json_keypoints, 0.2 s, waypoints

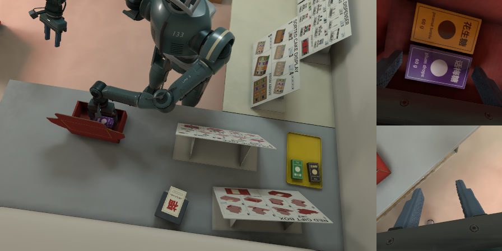R 408 -432 246, 50 0 -87, 0 -100 1, 50. L 519 -78 33, 30 15 -94, 43 -90 0, 108. Base. Camera 725 473 1313, -33 -15 -93, -60 80 8
{"right": {"points": [347.7, -431.2, 349.7, 407.6, -396.5, 245.6, 407.7, -466.9, 246.0]}, "left": {"points": [483.2, -95.6, 146.5, 547.1, -135.7, 33.4, 491.9, -20.4, 33.5]}, "base": [0.0, 0.0, 0.000]}

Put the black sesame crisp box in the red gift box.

{"right": {"points": [347.7, -431.1, 350.0, 407.6, -396.4, 245.9, 407.8, -466.8, 246.3]}, "left": {"points": [483.2, -95.6, 147.4, 547.2, -135.7, 34.4, 491.8, -20.5, 34.5]}, "base": [0.0, -0.2, 0.000]}
